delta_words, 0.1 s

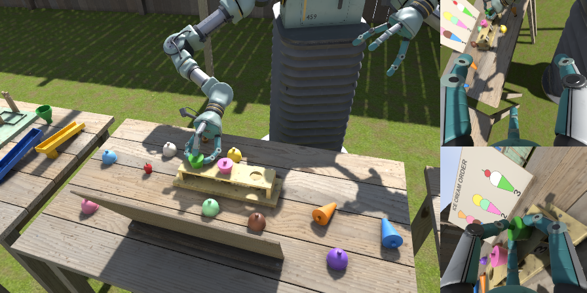R -119 639 689, -32 27 -91, 8 96 26, 33, tips 0 -17 145, 26 12 147, -26 12 147. L 427 464 908, -71 68 -19, -31 -5 95, 142, tips 0 82 147, 71 -41 147, -71 -41 147. Base. Camera 732, -5 66 75, 100 8 0

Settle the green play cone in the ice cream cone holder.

R right 1 down 2 away 1 close 15t500505498i486496495m514495495 L right 0 tipaway 0
